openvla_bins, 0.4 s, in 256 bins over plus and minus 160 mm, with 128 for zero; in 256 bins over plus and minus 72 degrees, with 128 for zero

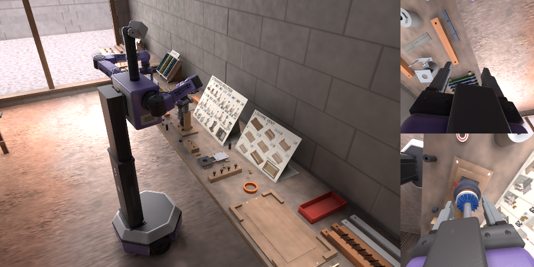R -124 -152 2144, 1 85 53, 55 -45 71, 64. L -427 -417 2290, 1 85 53, -100 -4 7, 69. Base. Camera 1131, -1 -85 -52

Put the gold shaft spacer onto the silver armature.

130 100 108 128 129 129 173 128 128 128 128 128 128 102 128 128 128
